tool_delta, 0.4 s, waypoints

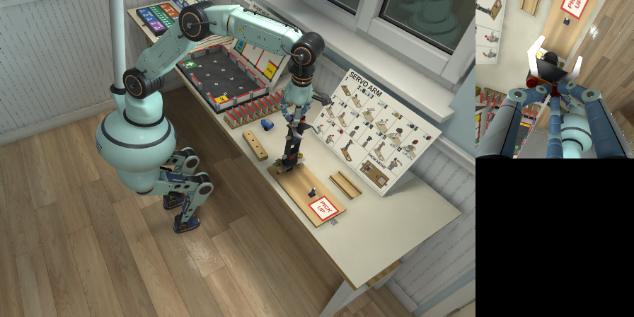R 197 708 798, 0 100 0, -90 0 -44, 12, tips 0 -14 147, 13 6 146, -12 7 147. Base. Camera 1734, 1 75 66, 100 -2 0

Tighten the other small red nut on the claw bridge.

R500500499500500500513t500492499i506504499m494504499 B500500500
